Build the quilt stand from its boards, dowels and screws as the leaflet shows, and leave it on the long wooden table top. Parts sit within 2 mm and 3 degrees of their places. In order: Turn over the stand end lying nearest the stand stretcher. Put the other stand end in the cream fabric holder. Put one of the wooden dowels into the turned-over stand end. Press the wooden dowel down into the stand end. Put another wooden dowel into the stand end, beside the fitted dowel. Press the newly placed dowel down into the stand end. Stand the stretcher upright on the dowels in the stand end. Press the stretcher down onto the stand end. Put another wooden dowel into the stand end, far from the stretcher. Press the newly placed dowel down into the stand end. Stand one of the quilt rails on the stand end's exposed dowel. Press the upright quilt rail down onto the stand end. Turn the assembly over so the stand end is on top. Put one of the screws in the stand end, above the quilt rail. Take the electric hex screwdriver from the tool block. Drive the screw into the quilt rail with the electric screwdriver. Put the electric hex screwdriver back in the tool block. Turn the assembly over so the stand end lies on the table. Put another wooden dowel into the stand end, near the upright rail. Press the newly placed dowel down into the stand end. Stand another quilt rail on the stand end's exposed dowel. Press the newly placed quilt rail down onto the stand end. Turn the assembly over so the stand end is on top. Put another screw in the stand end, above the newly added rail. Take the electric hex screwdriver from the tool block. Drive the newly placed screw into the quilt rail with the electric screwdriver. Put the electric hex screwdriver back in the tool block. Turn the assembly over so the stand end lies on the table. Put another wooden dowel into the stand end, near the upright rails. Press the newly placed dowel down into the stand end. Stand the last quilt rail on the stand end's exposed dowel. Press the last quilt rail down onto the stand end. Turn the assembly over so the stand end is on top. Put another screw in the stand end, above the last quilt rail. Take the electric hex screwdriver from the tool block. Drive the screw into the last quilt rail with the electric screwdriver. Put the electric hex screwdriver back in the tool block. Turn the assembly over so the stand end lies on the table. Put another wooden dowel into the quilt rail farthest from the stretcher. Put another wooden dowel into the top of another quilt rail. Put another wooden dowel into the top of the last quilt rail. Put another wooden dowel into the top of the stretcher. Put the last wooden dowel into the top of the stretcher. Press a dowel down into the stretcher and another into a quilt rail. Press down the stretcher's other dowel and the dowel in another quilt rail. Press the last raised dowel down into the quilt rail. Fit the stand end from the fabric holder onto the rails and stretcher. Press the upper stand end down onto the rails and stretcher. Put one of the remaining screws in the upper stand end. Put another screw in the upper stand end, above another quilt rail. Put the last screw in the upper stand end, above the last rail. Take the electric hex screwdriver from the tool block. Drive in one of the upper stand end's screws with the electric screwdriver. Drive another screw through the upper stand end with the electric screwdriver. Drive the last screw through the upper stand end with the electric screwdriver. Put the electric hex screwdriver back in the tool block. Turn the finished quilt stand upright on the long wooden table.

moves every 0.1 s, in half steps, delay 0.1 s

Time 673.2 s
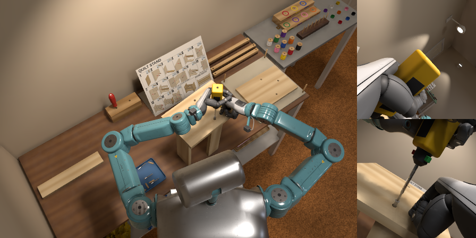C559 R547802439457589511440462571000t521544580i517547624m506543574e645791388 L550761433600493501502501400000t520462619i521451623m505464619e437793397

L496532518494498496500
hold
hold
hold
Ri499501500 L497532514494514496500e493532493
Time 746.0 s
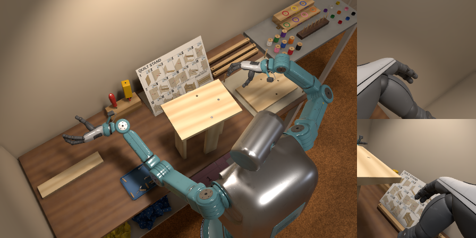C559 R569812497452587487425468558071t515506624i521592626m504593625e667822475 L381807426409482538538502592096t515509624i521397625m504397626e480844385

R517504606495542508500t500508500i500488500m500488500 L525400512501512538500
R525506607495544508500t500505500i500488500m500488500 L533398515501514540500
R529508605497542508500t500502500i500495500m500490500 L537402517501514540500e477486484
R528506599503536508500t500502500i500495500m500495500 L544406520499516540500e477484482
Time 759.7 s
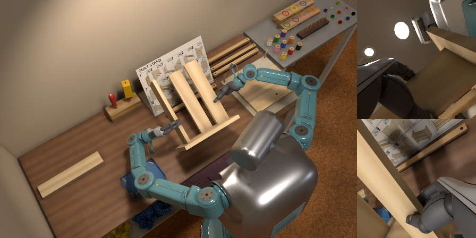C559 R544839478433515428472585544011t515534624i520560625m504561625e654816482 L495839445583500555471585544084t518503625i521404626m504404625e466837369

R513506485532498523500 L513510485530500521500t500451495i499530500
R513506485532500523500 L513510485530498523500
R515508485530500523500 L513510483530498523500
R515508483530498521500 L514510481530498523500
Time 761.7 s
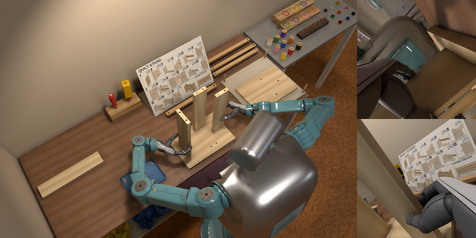C559 R552860469421528445442501582011t515534624i520560625m504561625e674833466 L505861435581500558442501581084t517502625i522404626m505403626e463837362

hold
hold
R502498500502500502500 L500498498502500502500
R502502500 L500498498502500504500
R502506500500500504500 L500500498502500504500
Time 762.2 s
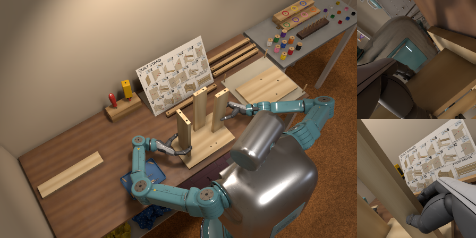C559 R552861469421527445443500582011t515534624i520560625m504561625e674834466 L505861435581500558442500581084t516502625i522404626m505403626e463837362

R502504500 L500502498502500504500
R502502498
R502500498502500500500 L500500498
hold
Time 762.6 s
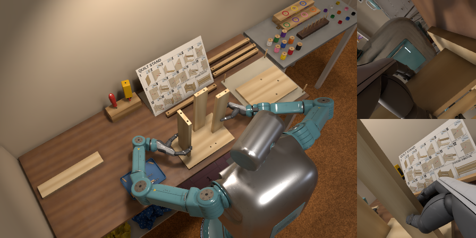C559 R552862469421526445443499582011t515534624i520560625m504560625e674835465 L505862435581501558442499581084t516502625i521404626m505403626e463837362

hold
R502496500 L500496500500500500500
hold
hold
hold
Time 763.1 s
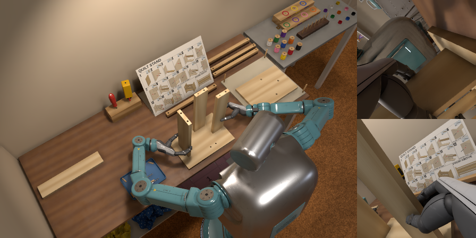C559 R552862469421527445443499582011t515534624i520560625m504560625e674835465 L505862435581501558442500581084t516502625i522404626m505403626e463837362

L500496500500500500500
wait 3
Rt505537481m501485493 Lt497455496i499529501
R500500498t502519493i500487495m500492497 L500500498t498478501i500514502m500506500
Rt500499500i500501500m499500500 Lt500501500i499500500m500500501
Rm500501500 Li500499500m500499500
Rt500499500i500501500m501502500 Lt500501500i500499500m500499500
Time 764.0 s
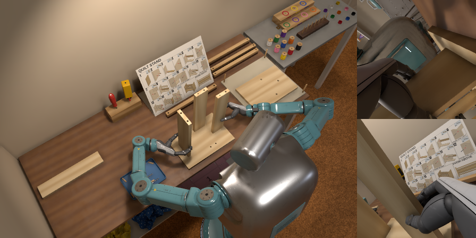C559 R552861469421526445443498582015t515532624i520562625m503562626e674835465 L505862435581501558442500581089t516505624i522402626m505402626e464837362

Rt500499500i500501500m501502500 Lt499500500i500499500m500498499
Rt500498500i500503500m500503500 Lt499502500i500498500m500497500
Rt500490500i500510500m500508500 Lt499506499i499495499m500493500
Rt500489500i500512500m500509500 Lt499507498i499495498m499494500
Ri501507500 Lt500504499
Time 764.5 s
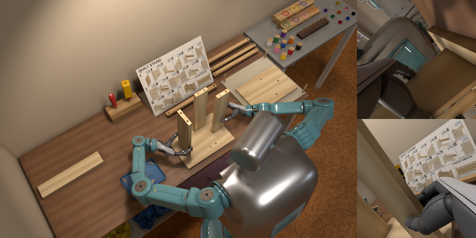C559 R552862469421526445443499582027t515526624i520569625m504568626e674835465 L505862435581501558442500581096t515510624i522397625m505396626e463837362

hold
Lm500499500
Li500496499
Rt501500500 Li500495498
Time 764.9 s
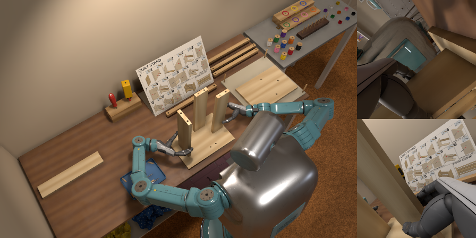C559 R552862469421527445443499582038t515520624i521573625m504573626e674835465 L505862435581501558442500581096t515512623i521396625m504394626e463837362

Li500495498
Li500497499
Li500498499
hold
R504496502 L498500498
R511488509 L487500491502500502500
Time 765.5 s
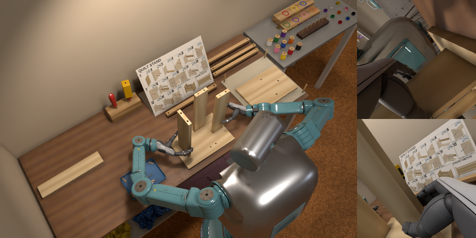C559 R552862469421527445443499582038t515520624i521573625m504573626e674835465 L505862435581501558442500581096t515512623i521395624m504394626e463837362

R523476514 L473500482
R534460523500498500500 L464500475
R542448530 L462500473
R544448530 L470500477
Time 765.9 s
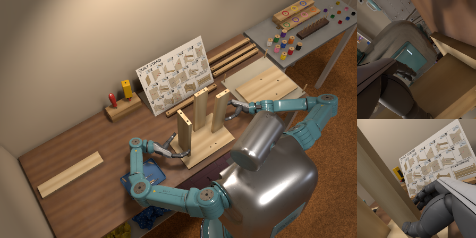C559 R558855472421527444442498581038t515520624i521573625m504573626e678822467 L499862431581501558442498581096t515512623i521394624m504394626e462836359

R538456523 L481500486
R527468518 L491500493
R515480511
R508492505
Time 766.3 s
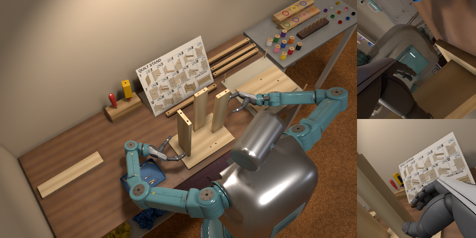C559 R565847477421527444442499581038t515520624i521573625m504573626e682814464 L495862428581501558442499581096t515512623i521394624m504394626e462836357

hold
hold
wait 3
Li499500500m500508500
Li497500500m500535493
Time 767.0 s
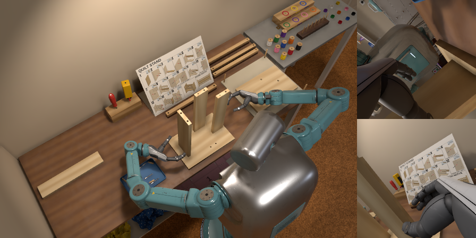C559 R566847477421527444442499581038t515520624i521573625m504573626e682813464 L495862428581501558442498581096t515512623i521394624m504394626e462836357

Li496500500m501556471
Li496500500m502550455
Li497500500m502526462
hold
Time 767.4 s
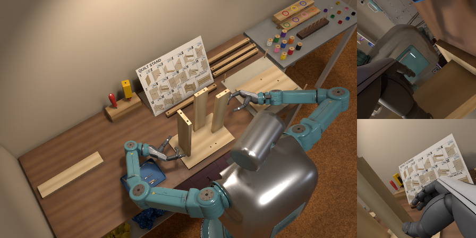C559 R566847477421527444442499581038t515520624i521573625m504573626e682813464 L495862428581501558442498581073t515512623i516394624m506455584e462836358

Lm500502493
Lm500500494
L498500500500500502500t500497501i500503501
L491502491497502510500t500491502i500509502
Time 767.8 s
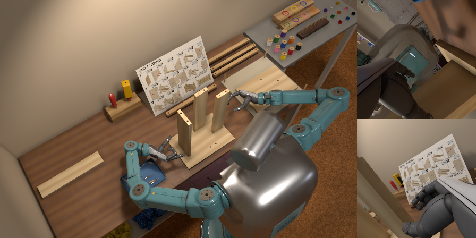C559 R566847477421527444442499581038t515520624i521573625m504573626e682813464 L495862428581502558442498581072t516512623i515394624m506456576e462835357

L479506482494504520500t500489501i500511501
L468508473493506532500t500489500
L461510467490508541500t499497500i499505500
L457512462488508547500t499496500i499504500
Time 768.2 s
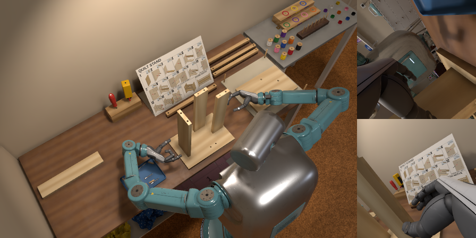C559 R565847477421526444442499581038t515520624i521573625m504573626e682813464 L491864424581518555445492583054t516500624i516406625m506456574e459830354

L453514458488510549500t500495501i500507501
L453514458488510551500t501482500i501518500m501500498
L453514458488510551500t500500499i500501500m501500500
L455514458488510551500t500489499i501511499m500500499
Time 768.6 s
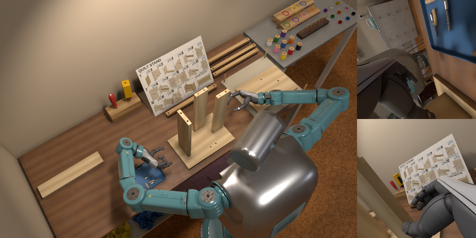C559 R565847477421526444442499581038t515520624i521573625m504573626e682813464 L481868415572550547456481588038t516490625i515419626m506456573e456822349

L455516458488510551500t500508499i500491499m500500501
L455516458488510551500t500506500i500493500e494468477
L455516458488510551500e496472480
L457516458488510551500e498478480
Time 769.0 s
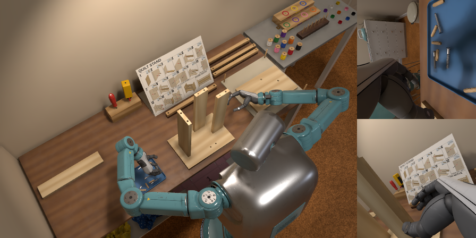C559 R565847477421526444442499581038t515520624i521573625m504573626e682813464 L470873406552577537470475592046t515495624i515411625m506456574e455816343

L459518458488508551500e498484480
L459518460488508551500
L459518462488510549500
L465514465488508541500
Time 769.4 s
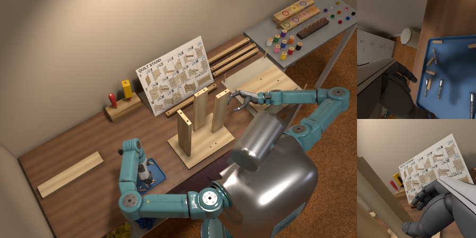C559 R565847477421527444442499581038t515520624i521573625m504573626e682813464 L459878396518595526488476596049t515497625i515410626m506456574e455813339

R500498500 L472512472491506533500
L482510480494504526500
L487508487495504516500
L495504494497502508500
